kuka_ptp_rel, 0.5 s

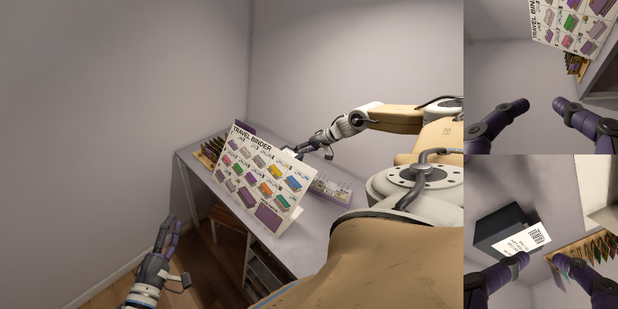R joints 58 96 -83 74 -31 19 18, 352 -699 181, 58 0 -81, 39 88 28, 24, tips 0 -20 146, 0 20 147. L joints 32 15 -97 102 43 -18 26, 366 -104 230, 66 -75 0, 0 0 -100, 24, tips 0 21 146, 0 -20 147. Torso joints 698. Base. Head -40 39. Camera 77 -59 668, 59 -50 -63, -65 -76 0

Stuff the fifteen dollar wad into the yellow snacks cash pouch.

R: PTP_REL {A1 -0.01, A2 0.19, A3 -0.08, A4 0.24, A5 0.14, A6 -0.01, A7 0.08}
R: GRIP(24.3)
L: PTP_REL {A1 -0.07, A2 0.04, A3 -0.06, A4 0.15, A5 0.12, A6 0.00, A7 -0.18}
L: GRIP(24.1)
SET_base({forward 104.5, left -28.2, turn_left 0.10})
